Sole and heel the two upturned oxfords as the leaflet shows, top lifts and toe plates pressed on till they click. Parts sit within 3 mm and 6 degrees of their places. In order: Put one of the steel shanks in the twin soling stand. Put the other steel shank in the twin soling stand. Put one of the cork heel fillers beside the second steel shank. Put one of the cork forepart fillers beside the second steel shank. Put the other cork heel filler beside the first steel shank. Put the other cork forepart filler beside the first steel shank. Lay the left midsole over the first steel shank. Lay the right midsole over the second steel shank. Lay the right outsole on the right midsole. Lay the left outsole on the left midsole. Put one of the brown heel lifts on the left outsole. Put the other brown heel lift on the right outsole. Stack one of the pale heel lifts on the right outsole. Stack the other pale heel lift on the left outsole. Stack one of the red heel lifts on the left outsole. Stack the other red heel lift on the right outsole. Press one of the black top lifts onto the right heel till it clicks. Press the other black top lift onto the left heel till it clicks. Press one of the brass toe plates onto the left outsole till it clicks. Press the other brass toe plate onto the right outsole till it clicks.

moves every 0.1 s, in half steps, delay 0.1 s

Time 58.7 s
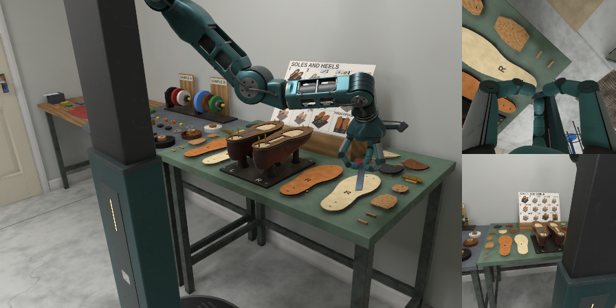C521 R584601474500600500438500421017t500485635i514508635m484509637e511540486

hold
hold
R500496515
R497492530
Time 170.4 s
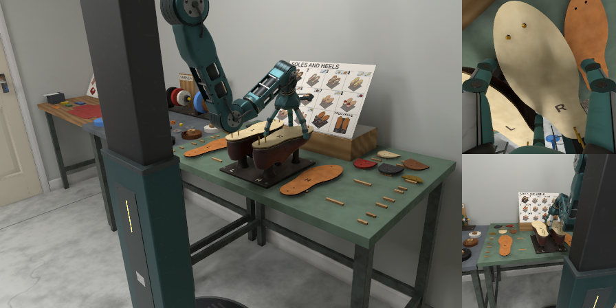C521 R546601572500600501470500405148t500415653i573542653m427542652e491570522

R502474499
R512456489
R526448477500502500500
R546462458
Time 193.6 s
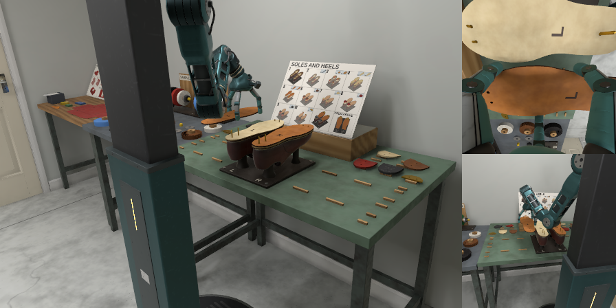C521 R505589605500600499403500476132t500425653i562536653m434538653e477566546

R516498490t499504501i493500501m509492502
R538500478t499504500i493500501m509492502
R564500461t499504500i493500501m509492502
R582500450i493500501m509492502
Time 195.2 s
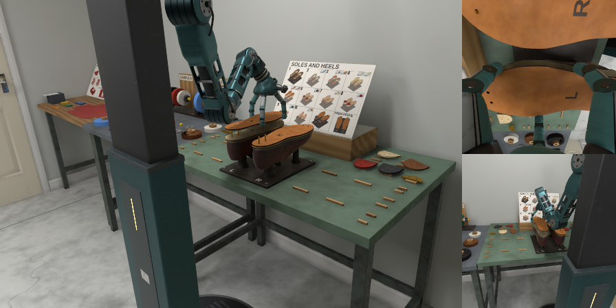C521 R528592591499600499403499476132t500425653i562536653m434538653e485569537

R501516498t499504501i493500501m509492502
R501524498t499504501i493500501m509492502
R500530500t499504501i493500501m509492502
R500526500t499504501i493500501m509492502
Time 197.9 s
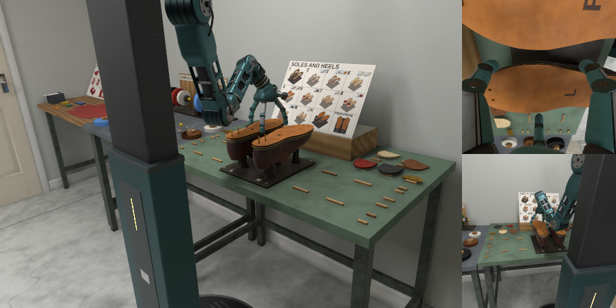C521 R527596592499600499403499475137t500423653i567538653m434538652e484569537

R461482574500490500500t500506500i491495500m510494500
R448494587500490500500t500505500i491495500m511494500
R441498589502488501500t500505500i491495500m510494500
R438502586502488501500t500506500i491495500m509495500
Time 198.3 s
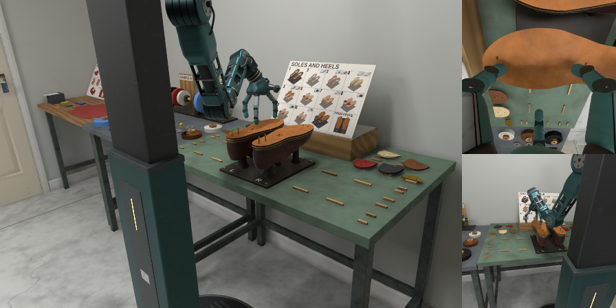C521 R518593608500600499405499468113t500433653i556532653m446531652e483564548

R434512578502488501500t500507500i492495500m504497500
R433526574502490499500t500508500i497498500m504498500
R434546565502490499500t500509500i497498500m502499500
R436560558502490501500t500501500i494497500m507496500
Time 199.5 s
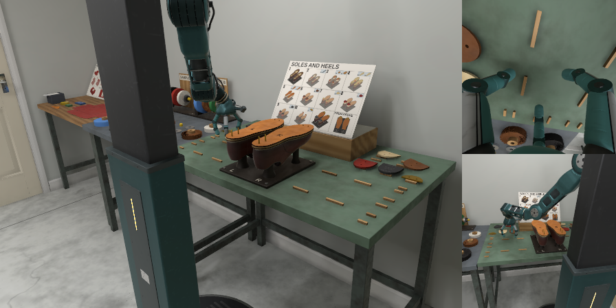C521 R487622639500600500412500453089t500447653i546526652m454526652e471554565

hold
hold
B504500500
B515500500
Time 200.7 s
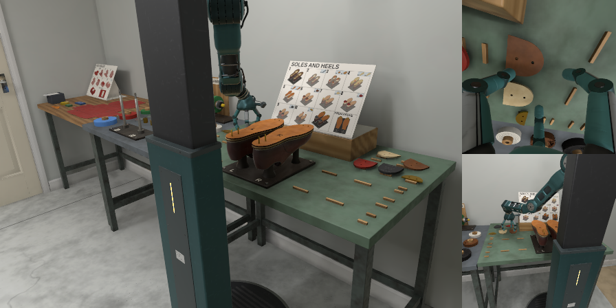C521 R512622663499600500412500453090t500446653i546526652m454527652e496554588

hold
hold
hold
hold
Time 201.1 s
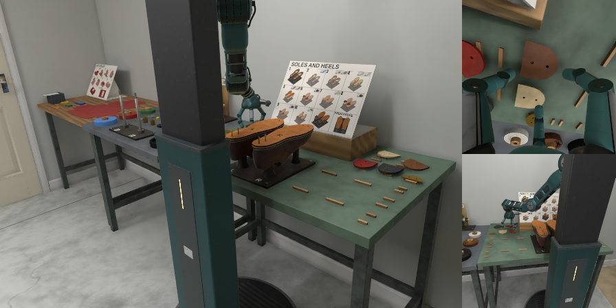C521 R516622666500600500412500453090t500446653i546526652m454527652e500554592

hold
hold
hold
hold
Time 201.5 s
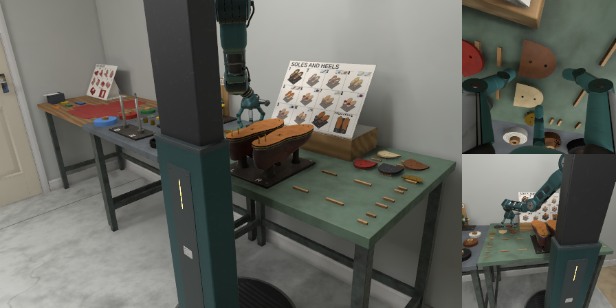C521 R516622666500600500412500453090t500446653i546526652m454527652e500554592

hold
R508502494t500501500i498499500m501499500
R519508491t500507499i491495499m509495499
R531524487t500502500i499499500m502499500
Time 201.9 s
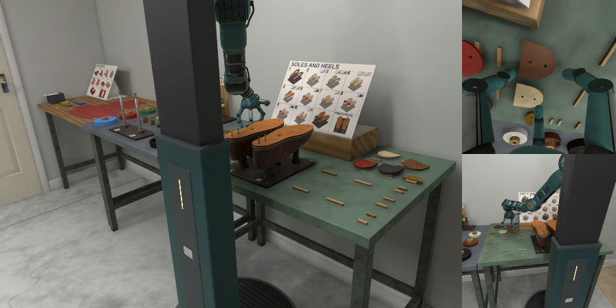C521 R516622666500600500412500453090t500447653i546526652m454527652e500554592

R536538484
R527542485498500499500
R512536493
R502528499
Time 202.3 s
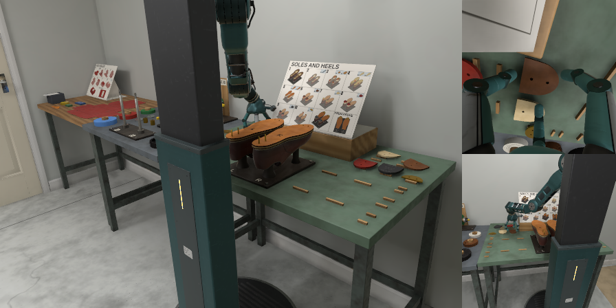C521 R522628663500600500412500453085t500449653i544525652m457525652e503555590

R500520500
hold
hold
hold
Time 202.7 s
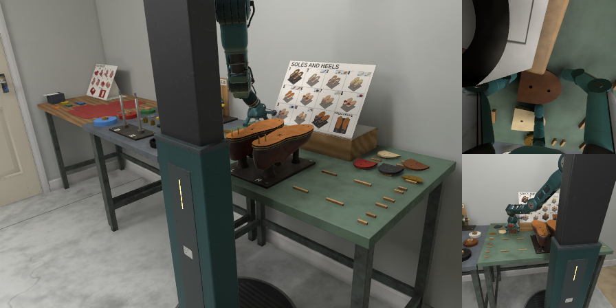C521 R523633663500600499412500453085t500449653i544526652m456525652e503554592

Rt500505500i496497500m504497500
hold
Rt500505500
Rt500505500i496498500m504498500
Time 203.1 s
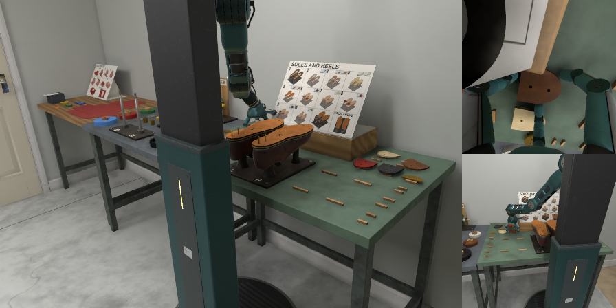C521 R523633663500600500412500453078t500453653i541524652m459524652e503554592

Rt500505500i496498500m504498500
Rt500505500i496498500m504498500
Rt500501500i499500500m501500500
Rt500504499i495497499m505497499
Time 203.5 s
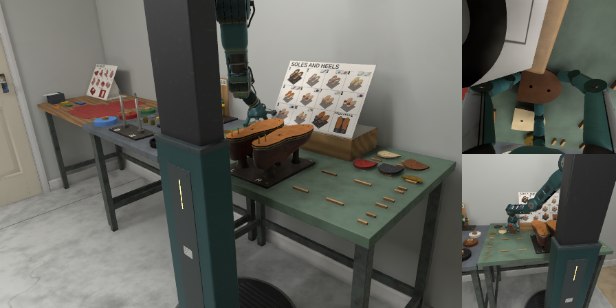C521 R523633663500600500412500453071t500457653i538522652m462522652e503554592

Rt500506499i492495499m508496499
hold
R500496500t500506499m508496499
R500490500
R497476503
R493458508
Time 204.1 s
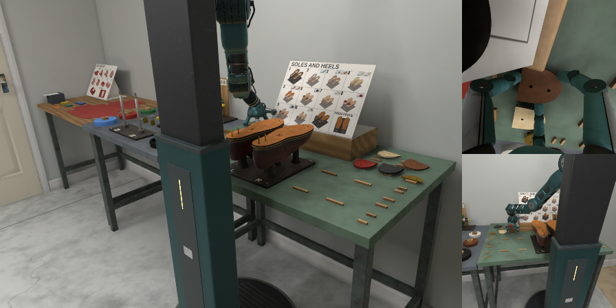C521 R523630663500600500412500453070t500458653i538522653m463522653e503555591

R488454513
R482468518
R485484516
hold
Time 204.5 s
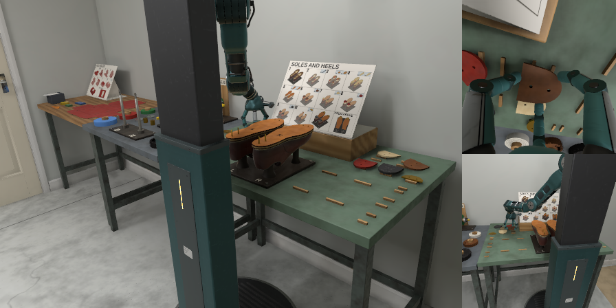C521 R520623666500600500412500453070t500458653i538522653m463522653e502553593

hold
hold
hold
B494500500
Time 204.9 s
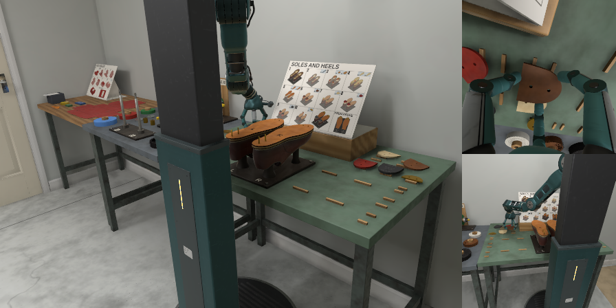C521 R520623666500600500412500453070t500458653i538522653m463522653e502553593

B483500500
B471500500
B460500500
B451500500
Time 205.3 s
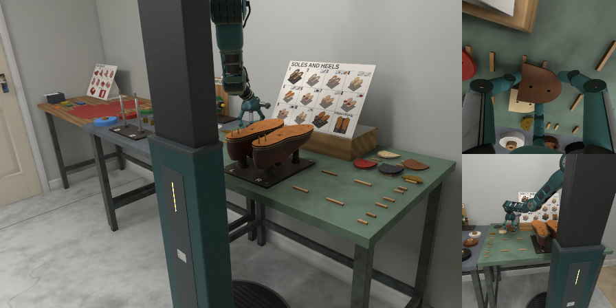C521 R514624661500600499412499453070t500458653i538522653m463522653e497553589

B443500500
B437500501
B433500501
B433500501
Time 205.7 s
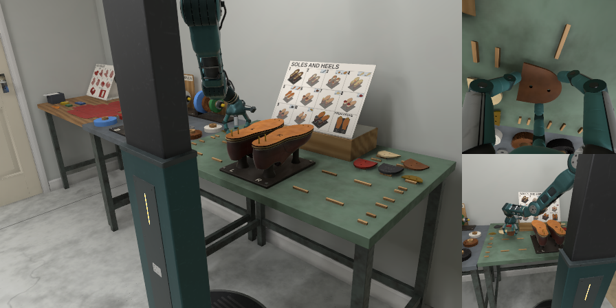C521 R493623641500600499412500452070t500458653i538522653m463522653e475553568

B434500500
B438500500
B443500500
B451500500
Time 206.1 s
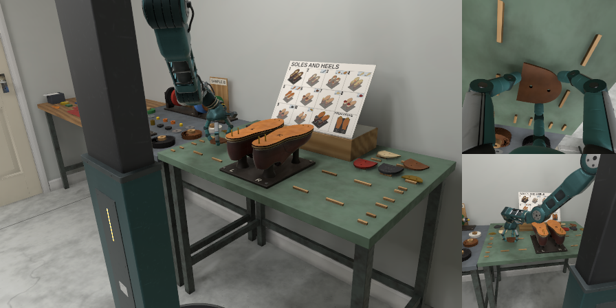C521 R475623625500600500412500452070t500458653i538522653m463522653e460553554

B461500500
B472500500
B484500500
hold
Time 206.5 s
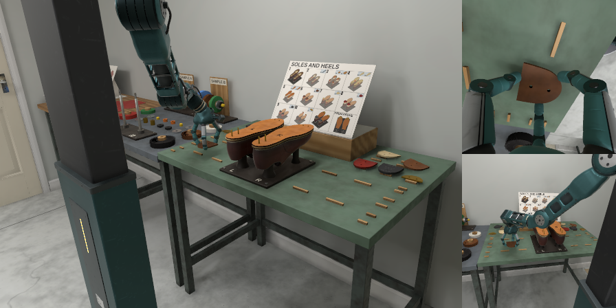C521 R463623614500600500412500452070t500458653i538522653m463522653e446553541

hold
hold
hold
hold
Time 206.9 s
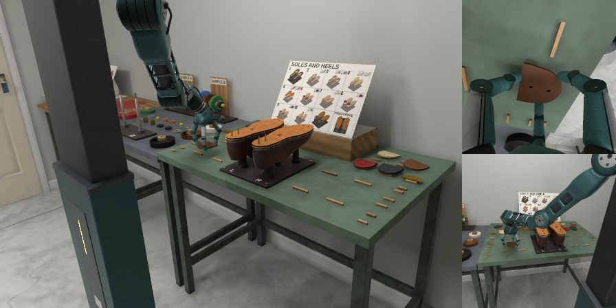C521 R464624615500600499412500452070t500458653i538522653m463522653e446553541

hold
hold
hold
hold
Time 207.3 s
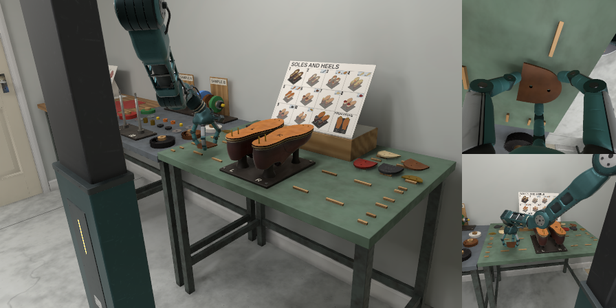C521 R464623614500600500412500452070t500458653i538522653m463522653e446553541

hold
R504490495
R510478488
R520458475
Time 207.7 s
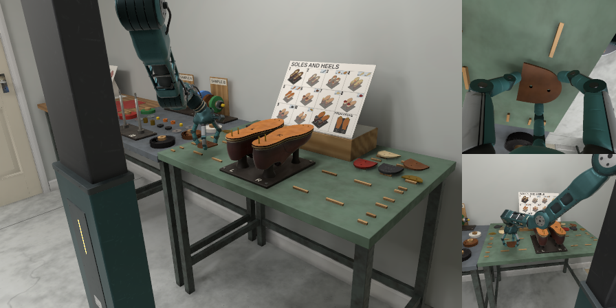C521 R465621613500600500412500452070t500458653i538522653m463522653e446554540

R530440465
R539428455
R541422450
R540420443
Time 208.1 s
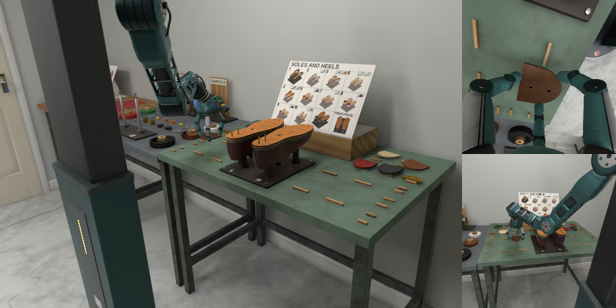C521 R471609606500600500412500452070t500458653i538522653m463522653e448559533

R539420441
R540426437498500501500i492496498m508497498
R541434433m508497498
R538452430m508497498
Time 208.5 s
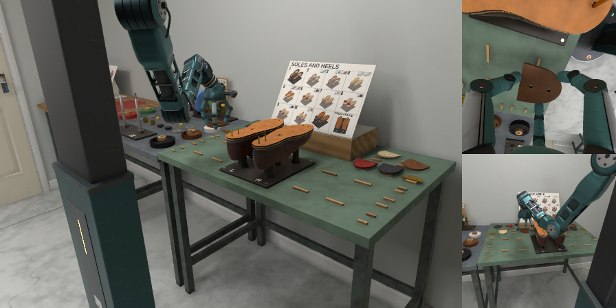C521 R480591591500600500412499452070t500458653i538522652m463522652e453564525

R534472431m508497499
R525490447m508497499
R514498467m508497499
R507500485m508497499
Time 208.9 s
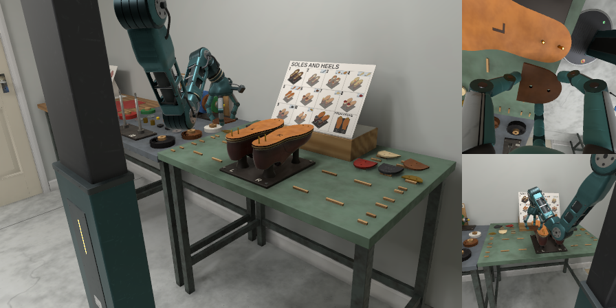C521 R486588579499600500412499452070t500458653i538522652m463522652e454567519

Rm508497499
Rm508497499
Rm508497499
R501500498m508497499
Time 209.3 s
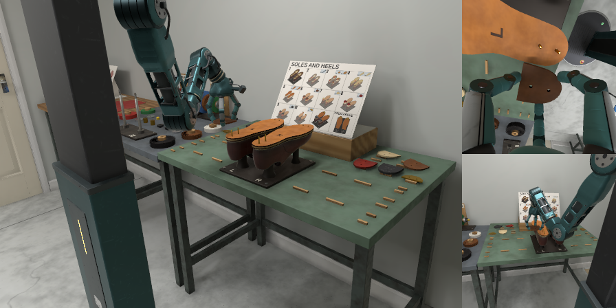C521 R486588579500600499412499452070t500458653i538522652m462522652e455567519

R507500492m508497499
R515500484m508497499
R530500471500498500500m508497499
R540500458m508497498
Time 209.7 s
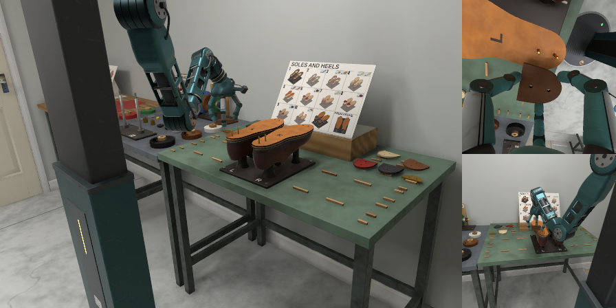C521 R489588576500600499412499452070t500458653i538522652m462522653e456567517

R543504455m508497498
R537508461m508497498
R524512476m508497499
R512512489m508497499
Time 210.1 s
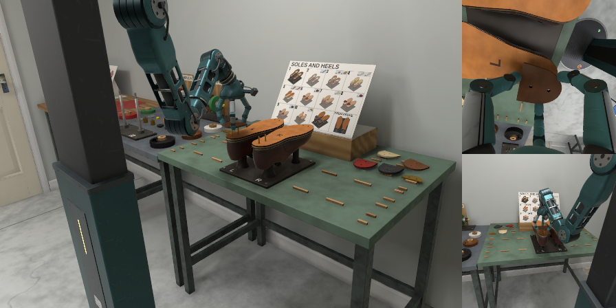C521 R497589568499600499412499452070t500458653i538522652m463522652e457569511

R503510497m508497499
Rm508497499
Rm508497499
Rm508497499
Rm508497499
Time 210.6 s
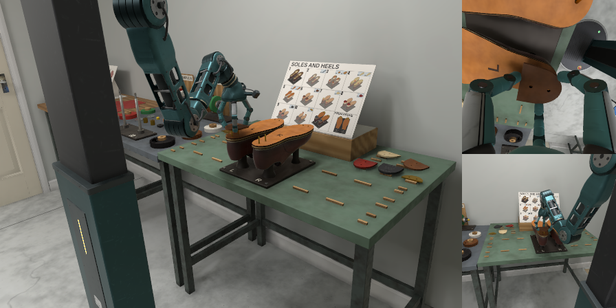C521 R497591567500600499412499452070t500458653i538522652m462522652e457570510

R500504500m508497499
R500508500m508497499
R500514500m508497498
R500518500i492496499m508497498
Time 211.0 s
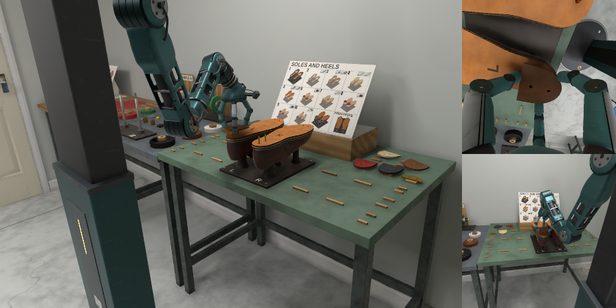C521 R497592567500600499412499452070t500458653i538522652m462522653e457570510

R501522498i492496499m508497498
R501522498i492496499m508497499
R500514500m508497499
R500506500m508497499
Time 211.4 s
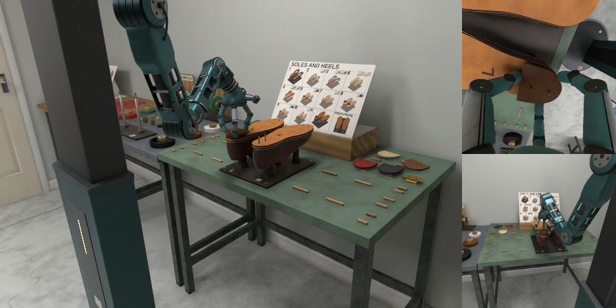C521 R497596567500600499412499452070t500458653i538522652m463522652e456570508

Rm508497499
Rm508497499
Rt500504499i494497499m506498499
Rt500501500i498499500m502499500
Rt500499500i501500500m499500500
Rt500499500i501501500m499501500
Rt500498500i502501500m498501500
Rt500497500i502501500m498501500
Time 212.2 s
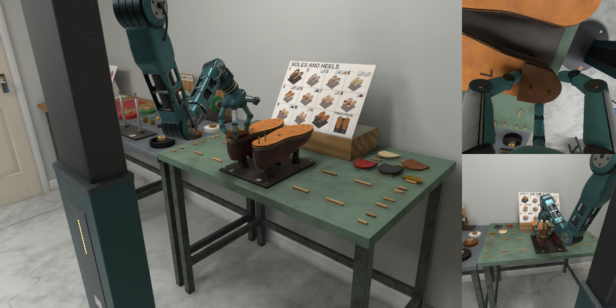C521 R497596567500600499412499452073t500456653i539523653m461522653e456571507

Rt500493500i505503500m495503500
Rt500490500i505503500m494503500
Rt500490500
Rt500496500
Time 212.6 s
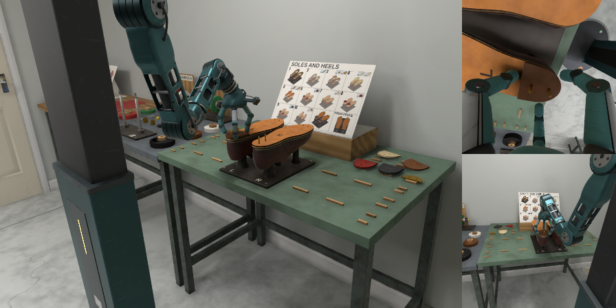C521 R497597567500600499412499452085t500449653i544525653m456525653e456571507

R500498500t500501500
R501484498501500498500t500502500
R504472493502502499500
R519466472509512499500
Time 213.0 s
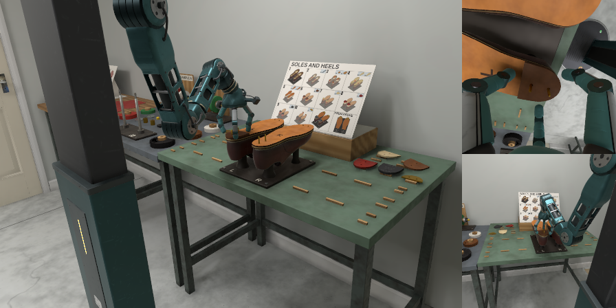C521 R497594567500600499412500452088t500447653i545526653m455526653e456570508

R532468456515522498500
R527480466529538507500
R516490490543552517500
R513490512553562525500
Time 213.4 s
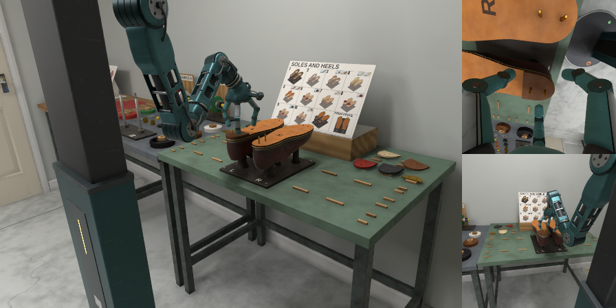C521 R502589561500599512406504467088t500447653i545526653m455526653e456572504

R513484527558564528500
R520474536561566531500
R527470535561566533500
R538464533560566535500
